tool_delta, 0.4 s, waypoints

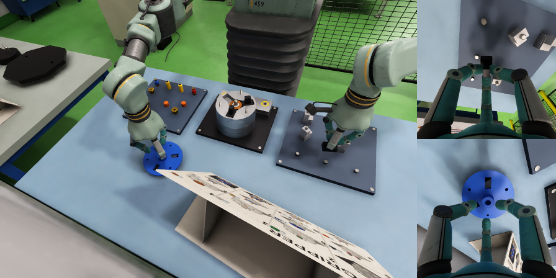R -211 528 378, 0 100 0, 100 0 9, 39, tips 0 -28 147, 24 14 147, -24 14 147. L 294 510 356, 0 100 0, -35 0 94, 9, tips 0 13 146, 12 -7 146, -9 -5 145. Base. Camera 590, -8 79 60, 99 10 0

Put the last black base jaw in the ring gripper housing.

R500500500500500500501t500500500i500500500m500500500 L532543480500500457491t500489494i487510491m511507493
